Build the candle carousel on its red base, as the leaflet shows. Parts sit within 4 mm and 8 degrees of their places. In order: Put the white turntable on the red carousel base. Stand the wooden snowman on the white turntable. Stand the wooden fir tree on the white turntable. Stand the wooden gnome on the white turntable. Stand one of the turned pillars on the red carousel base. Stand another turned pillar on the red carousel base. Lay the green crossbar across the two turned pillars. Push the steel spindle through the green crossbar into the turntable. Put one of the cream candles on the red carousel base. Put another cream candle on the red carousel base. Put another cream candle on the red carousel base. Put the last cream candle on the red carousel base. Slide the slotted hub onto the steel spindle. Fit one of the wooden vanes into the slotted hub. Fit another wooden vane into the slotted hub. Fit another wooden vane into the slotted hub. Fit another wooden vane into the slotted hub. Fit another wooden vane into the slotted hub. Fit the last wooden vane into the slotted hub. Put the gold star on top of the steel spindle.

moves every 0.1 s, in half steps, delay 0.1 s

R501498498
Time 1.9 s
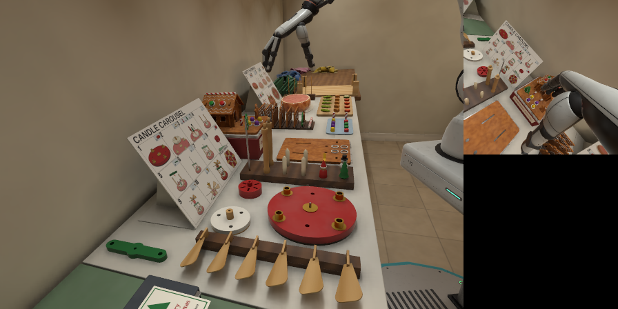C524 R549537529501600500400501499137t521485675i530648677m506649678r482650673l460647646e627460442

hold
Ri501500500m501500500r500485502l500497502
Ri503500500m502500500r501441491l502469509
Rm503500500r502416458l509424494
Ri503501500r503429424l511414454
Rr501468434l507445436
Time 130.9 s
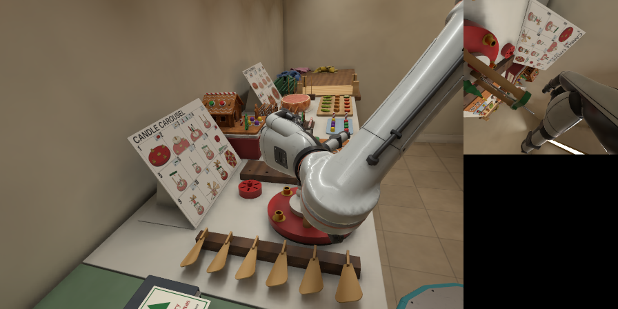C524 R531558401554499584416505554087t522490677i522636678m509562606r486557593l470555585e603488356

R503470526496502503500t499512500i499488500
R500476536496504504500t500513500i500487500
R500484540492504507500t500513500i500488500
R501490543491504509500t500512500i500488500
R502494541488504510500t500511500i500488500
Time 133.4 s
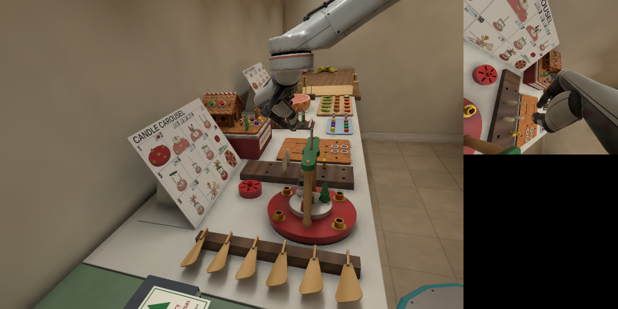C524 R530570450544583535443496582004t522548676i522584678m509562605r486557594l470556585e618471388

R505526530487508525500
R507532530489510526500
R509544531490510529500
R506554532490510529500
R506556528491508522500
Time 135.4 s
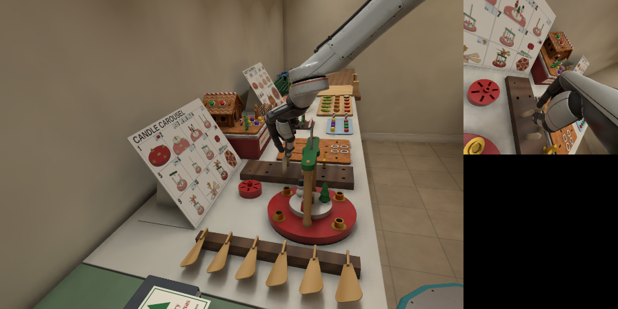C524 R530594461515598516457492590004t522548676i522584678m509562605r486557594l470556585e618472396

R503498499
hold
R501502498t500497500i500504500
R500512496
R500522496i499504500
R502528496
R503526499502498501500t500499500
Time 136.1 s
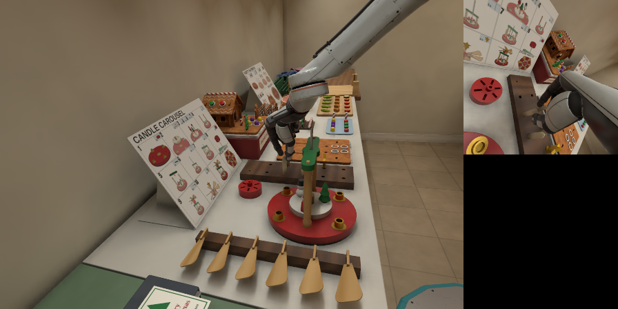C524 R529599460515598516457492590009t522545676i522588678m509562605r486557594l470556585e616473397

R503522499i500501500
R501512498500500500500
hold
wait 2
Rt500504500i500496500
hold
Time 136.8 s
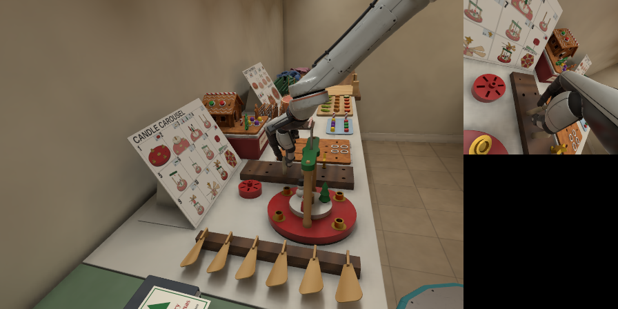C524 R529602460515597516456492589010t521544676i522588678m509562605r486557594l470556585e615475397

Ri500496500
Rt500503500i501495500
Rt500503500
Rt500503500i501495500
Rt500501499i500498499
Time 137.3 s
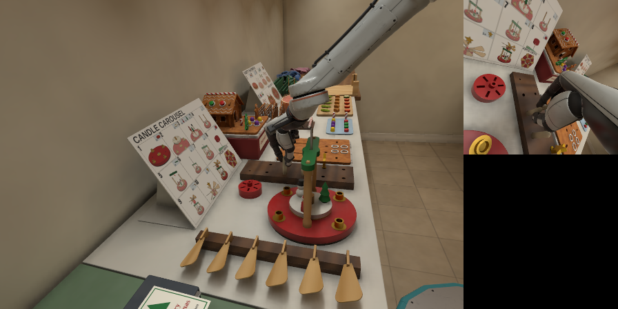C524 R529602460515597516456492589002t522549677i523582678m509562605r486557594l470556585e615475397

Rt500504499i500495498m500500497r500500497l500500497
Rt500507498i500494497m500499495r500500496l501500496
Ri501494498r500500496l501501496
R502494501m500500495r500500496l501501496
R502484501t501507498m500500495r500500496l501501496
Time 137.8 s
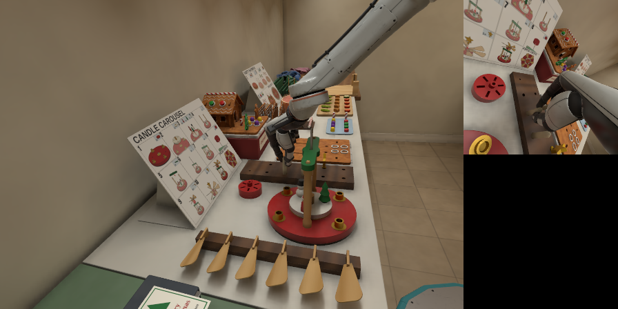C524 R529602460515597516456492589000t521549676i523580678m509561601r486557590l470556581e615475397

R503476499r500501496
R503470499m500500496r500501496l500501497
R502464496m500500496r500501496l500501497
R499460493
R496458482500498500500m500500496r500501496l500501497
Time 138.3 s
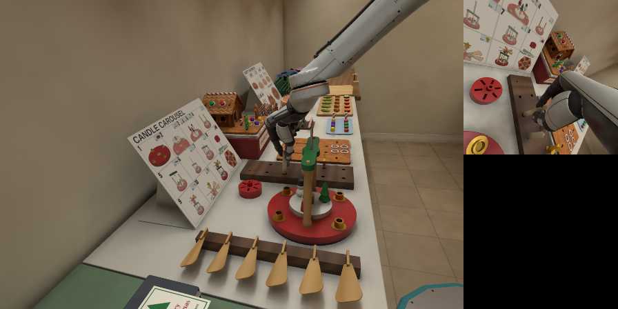C524 R530595460515597516456492590000t521550676i523581678m509562594r486558583l470558575e619471396

R494462468
R490466453500496500500m500501497r499502498l500501498
R487472437500492500500
R481476421498488499500m500502498r499502499
R478484409498486499500
